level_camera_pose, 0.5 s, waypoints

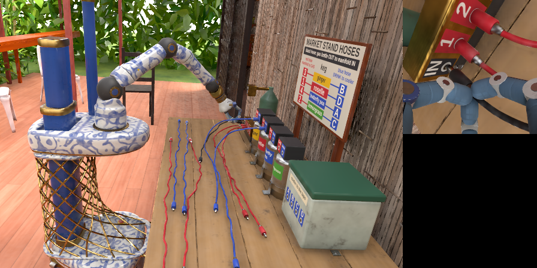R 238 533 1638, 62 79 4, -78 62 -4, 2, tips 0 -6 130, 10 4 133, -9 5 132. Base. Camera 606, 3 36 93, 100 -7 0
R560633659562579504422562496002t500500500i500500500m500500500 B500500500

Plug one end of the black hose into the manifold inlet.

R561635661562578504422562496000t500505498i488495491m511494491
